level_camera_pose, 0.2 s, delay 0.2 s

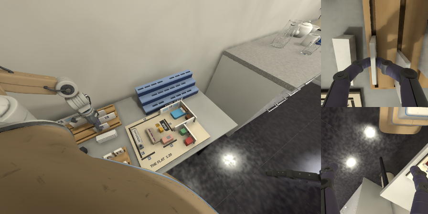R 392 383 13, 0 100 0, -88 0 48, 126, tips 0 -74 146, 0 74 147. L -366 602 325, 0 100 0, -49 0 87, 1, tips 0 8 145, 0 -10 146. Base. Head 29 52. Camera 663, 0 79 62, 100 0 0
R598596253500600500412500548126t500500500i500500500 L409651331500600500451500587001t500500500i500500500 B500500500 E500500

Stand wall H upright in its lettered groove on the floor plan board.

L409648331500600500451500587000t500475485i500538474 E499500
